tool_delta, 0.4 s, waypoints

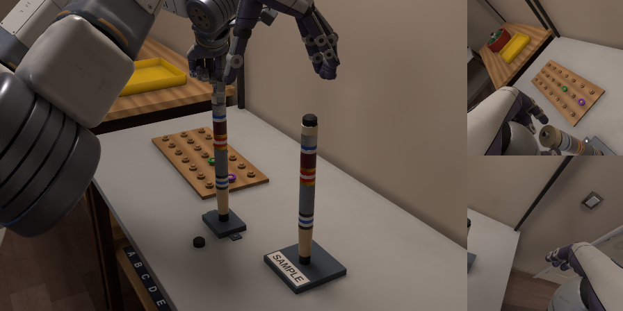R 48 197 639, 0 100 0, 98 0 19, 96, tips 15 -12 123, 21 106 124, 4 106 125, -13 107 122, -28 104 102. L -41 366 1028, 1 100 0, 18 0 -98, 22, tips 15 -21 124, 15 -73 126, 7 -43 74, -10 -40 66, -21 -39 60. Base. Camera 1424, -1 44 90, 100 3 0

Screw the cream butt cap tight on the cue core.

R501500500 L500500500501500425501t500500500i500500499m500500500r500500500l500500500 B500500500
